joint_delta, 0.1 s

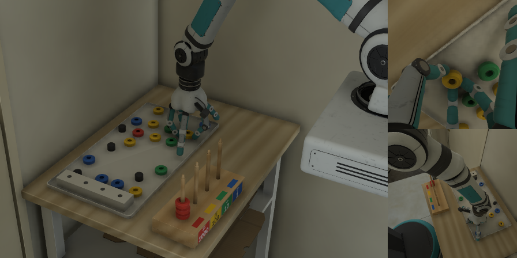R joints 16 57 95 0 28 -14, 583 -145 20, 0 0 -100, 100 -2 0, 27, tips 0 -21 146, 107 -35 135, 13 17 145, -13 18 146, -106 -35 135. Torso joints 765. Base. Camera -53 1099 915, 38 -76 -53, -89 -46 3

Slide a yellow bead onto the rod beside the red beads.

R489457540500503511485t500513493i494502504m493490494r507489493l506502505 B500500500
